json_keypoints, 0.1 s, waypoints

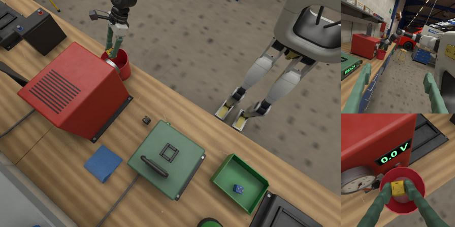R 581 -721 1080, 47 -21 -86, -41 -91 -1, 28. L 348 160 1297, 4 -99 -10, -98 -6 17, 124. Camera 845 -186 1726, -26 -20 -94, -58 81 -1
{"right": {"points": [524.4, -696.0, 1183.2, 590.8, -698.9, 1080.4, 570.9, -742.9, 1080.1]}, "left": {"points": [342.8, 278.8, 1309.0, 277.3, 155.2, 1309.1, 419.0, 163.9, 1285.2]}}

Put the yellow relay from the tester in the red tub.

{"right": {"points": [523.7, -702.6, 1181.8, 584.6, -719.2, 1079.3, 576.2, -737.4, 1079.2]}, "left": {"points": [342.7, 279.3, 1309.0, 277.2, 155.6, 1309.1, 418.9, 164.3, 1285.2]}}
